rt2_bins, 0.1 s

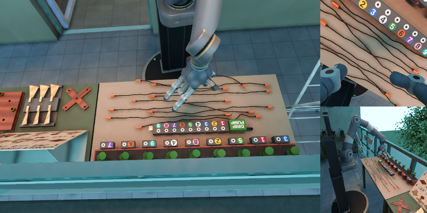R 546 -19 230, 0 0 -100, 43 -90 0, 67, tips 0 -56 176, 30 125 157, 0 35 163, -30 125 157. Base. Camera 961 -172 1009, -42 0 -91, 13 99 -7

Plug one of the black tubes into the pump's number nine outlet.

0 128 130 127 128 127 124 173 128 131 124 128 128 128 128 125 128 128 128 128 128 128 128
